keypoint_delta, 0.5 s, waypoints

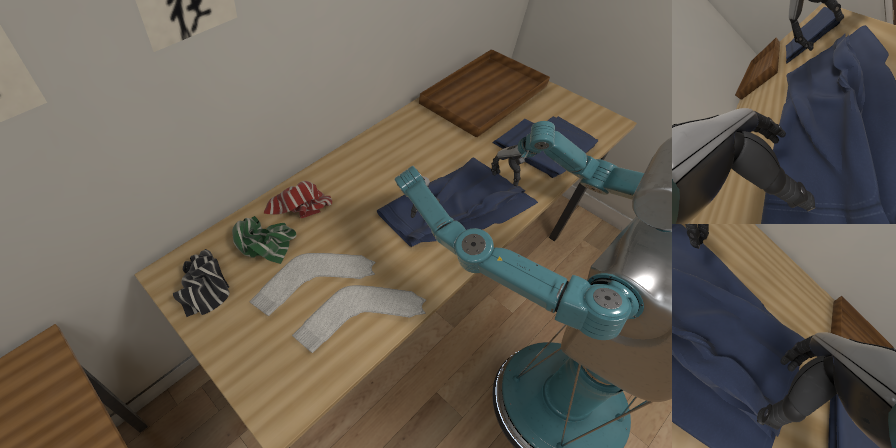R 556 1134 1113, 12 97 -19, -51 23 83, 72, tips 15 3 125, 21 91 126, 4 90 125. L 250 1147 1012, 0 100 0, -40 0 -92, 90, tips 15 5 125, 21 -99 125, 4 -100 126. Base. Camera 1223, -1 78 63, 100 2 0

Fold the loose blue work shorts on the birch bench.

R474507499498495499514499473t500507500i500493500m500491500 L500509500t500500500i500500500m500500500 B500500500
